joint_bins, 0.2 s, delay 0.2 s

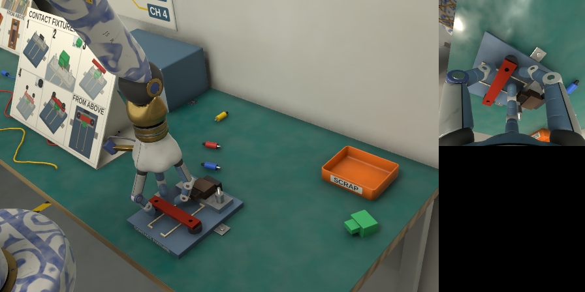R joints -2 32 -2 124 2 24 -1, 434 2 38, 0 0 -100, 100 -1 0, 41, tips 0 -40 146, 20 11 146, -20 12 146. Torso joints 526. Base. Camera 8 -615 651, 57 60 -57, 67 -73 -11

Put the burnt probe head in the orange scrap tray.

127 119 126 131 131 129 133 98 128 131 128 135 133 128 120 133 128 128 128 128 128
